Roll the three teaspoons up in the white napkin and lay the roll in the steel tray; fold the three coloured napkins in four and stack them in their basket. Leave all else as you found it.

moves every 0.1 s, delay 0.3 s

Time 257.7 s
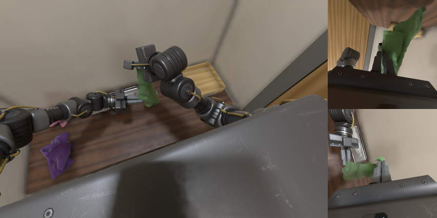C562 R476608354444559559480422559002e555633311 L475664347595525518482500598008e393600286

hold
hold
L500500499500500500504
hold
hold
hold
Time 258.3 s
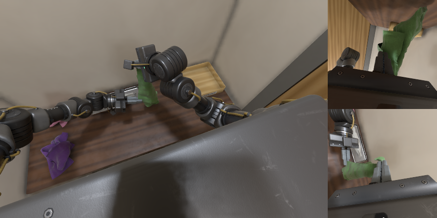C562 R476608354444559559480422559002e555633311 L475664347595525518482500598002e393600286

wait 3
R501500500498502502500 L498499500501500501500
R501500500495505505500 L494498499501499503500
R501500501493509508500 L490497498502497505500
R501501501491512510500 L488496497502496507500
R502501501491513511500 L487496497503496508500e483480500
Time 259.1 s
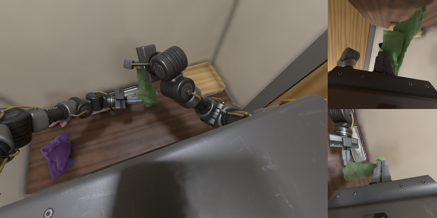C562 R476608354444559559484423562002e554633311 L473664347595527519481499598002e392599286

R502501501490513512500 L487496498503497508500
R503501502490513512500 L487496498502497508500
R502501502490513512500 L488495497502497508500
R502501502490513512500 L487495497503496508500
R502502501490513512500 L487495497503496508500
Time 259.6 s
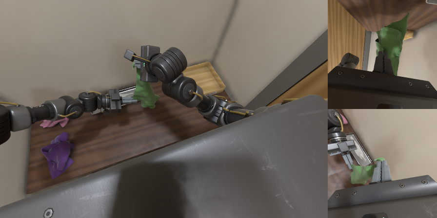C562 R477609355446558561514434574002e558632313 L467662346589538526476491597002e383590285

R502502500490512511500 L488495498502496507500
R502502501490513511500 L488494498502497508500
R502503501490513512500e506495507 L488494498503497508500
R502503502490513512500 L488494498503496508500
R502502501490513512500 L489494498503496508500e489492492
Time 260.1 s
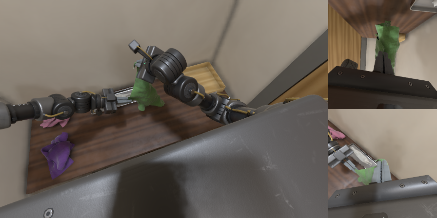C562 R478609356449558563543454578002e561631315 L461660345581548534471484594002e377582283

R502502501490513512500 L489493499503496508500
R502502501490513512500 L489494498502497508500
R502503501489513512500 L489493499502496508500
R502503501490513511500 L490493499503496508500
R502503501490513511500 L490492499503496507500
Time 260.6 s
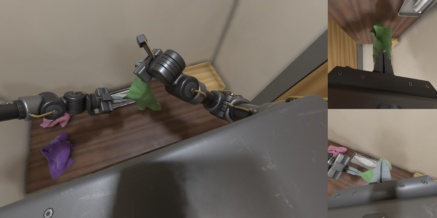C562 R479611357451559565568479570002e564629318 L455656344571557541468474591002e372576280

R502503501490513512500 L490493498503497508500
R502503501490513512500 L490493499503497508500
R502503501491513512500 L491492499502496508500
R502503502491513512500 L491492499502496508500e495493496
R502503502491513512500 L491492499503496508500e495495495
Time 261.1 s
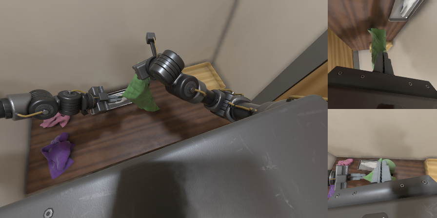C562 R480613357454560565584506554002e565628319 L449653343560564548466465588002e368570279

R502503502491514511500 L491492499503496507500e495496495
R501504501491514511500 L491491499503496507500e497493498
R501505501491514512500 L491491500502497508500e497491499
R502504501492514512500 L491490500502497508500e499489501
R503504501492514512500 L492489500503496508500
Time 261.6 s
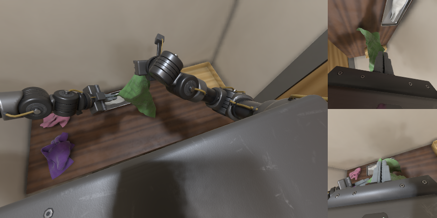C562 R481614358457562566590531529002e566626322 L445648343547569555465457583002e366566277

R502504501491513512500 L492489500503496508500
R501505501491514512500 L492490499503496508500
R501505501492514512500 L492489499502496508500
R502505502492514512500 L492489499502496508500
R502505501491513512500 L492488501503496508500
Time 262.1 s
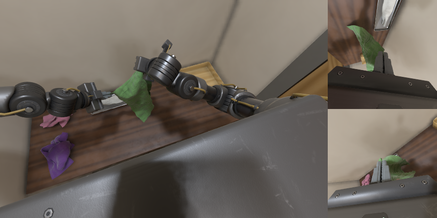C562 R481617359460563567585553501002e567625323 L440643343533572561467448579002e366560277

R502506501491514512500 L492489500503497508500
R502506501492514511500e502495504 L492488500502497508500
R501506501492514511500e502496504 L493488500502496508500
R501506501491514512500e500499501 L493487500503496508500
R502507501491514512500e500501499 L493488500503496508500
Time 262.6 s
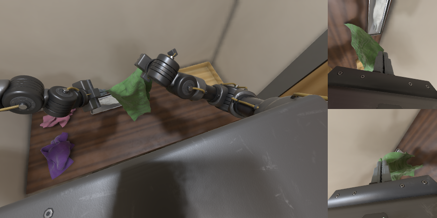C562 R482620360464565567569567472002e568624324 L436637343519573566470440574002e367554280

R502506501492514512500 L493486500503496508500
R502506501492514512500 L494486500502496508500
R502506501492514512500 L494486500502496508500e521477517
R501507501492513511500 L494487501502496507500e523475517
R501505501493511509500 L495489501502497506500e520480514
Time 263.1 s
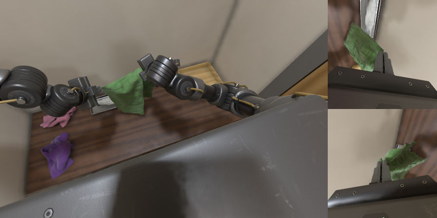C562 R483623360466567566544573448002e569623325 L432631343505571570474433569002e373545286

R501504501495508507500 L496491501502498505500
R500502500497504504500
hold
hold
hold
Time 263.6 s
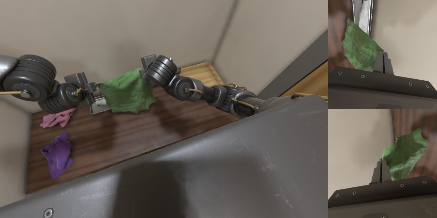C562 R483626361467570564523572434002e568625323 L430625343495569573477428566002e381537292

hold
hold
hold
hold
R500500500500501500500
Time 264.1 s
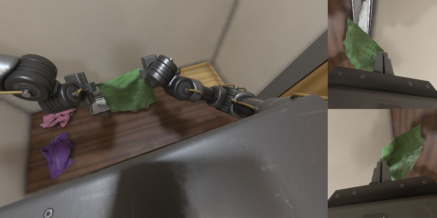C562 R483625361467570564523571434002e568625323 L430626343495569573477429566002e382537292

hold
hold
hold
hold
hold
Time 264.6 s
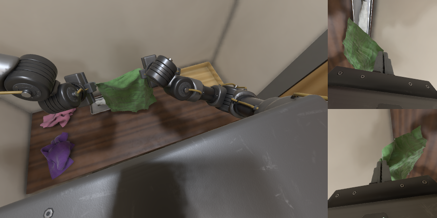C562 R483626361468570564523571434002e568624323 L430626343495569573477429566002e382537292

hold
hold
hold
hold
hold
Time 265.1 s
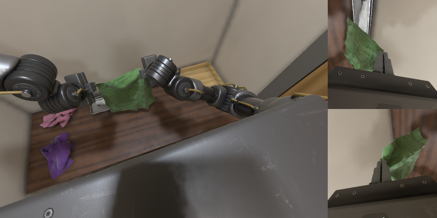C562 R483626361468570564523571434002e568624323 L430626343495569573477429566002e382537292

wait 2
R502499500 L499499499
R503499501 L497499498500500501500
R504500501 L496499498
R504500501 L496500498
R504500501 L497500499
R504500501 L497500498
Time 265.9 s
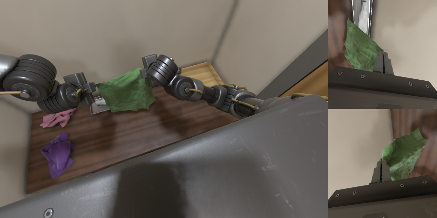C562 R484625361468570564523571434002e568625323 L429625342495569572478428566002e381537292

R504500502 L497499498
R505499502 L496500498e494505497
R505499501 L496500499e491509495
R499500499 L501500500e503498502
hold
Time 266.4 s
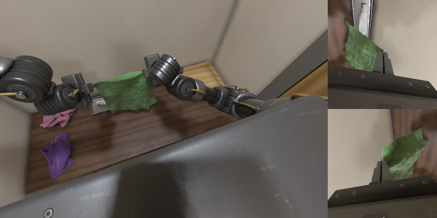C562 R486625362467570564523571434002e570626322 L427625342495569572478428566002e379537290

hold
R501500501
hold
hold
hold
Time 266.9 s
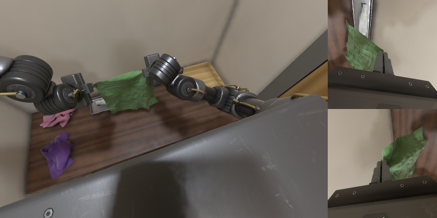C563 R486625362468570564523571434002e569625322 L428625342494569572478428566002e379537290

hold
hold
L500500500
hold
hold
hold
